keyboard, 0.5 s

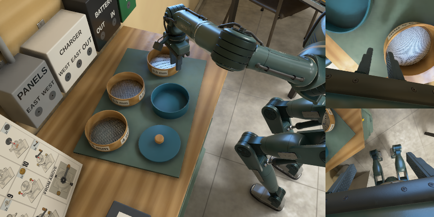R 294 436 912, 0 100 0, 65 0 76, 110. L 32 693 739, 0 100 0, -48 0 88, 30. Base. Camera 776, -2 80 61, 100 2 0

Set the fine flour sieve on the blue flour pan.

L> a13 f36 w8 e2 x28
